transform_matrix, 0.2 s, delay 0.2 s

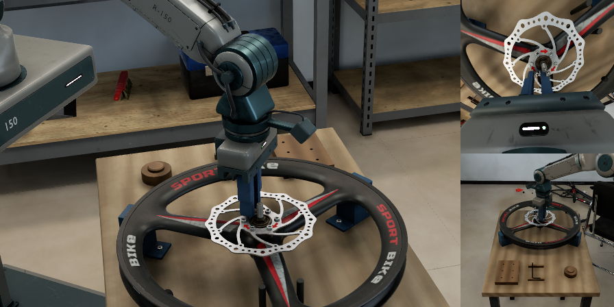R 698 -163 110, 0 0 -100, 2 -100 0, 13. Camera 1099 -1018 745, -39 77 -50, 90 42 -5
matrix: 1.000 0.018 -0.003 0.698 0.018 -1.000 0.005 -0.163 -0.003 -0.005 -1.000 0.110; gripper: 0.013

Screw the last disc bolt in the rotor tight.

matrix: 0.961 -0.276 -0.001 0.699 -0.276 -0.961 0.005 -0.163 -0.003 -0.004 -1.000 0.109; gripper: 0.009
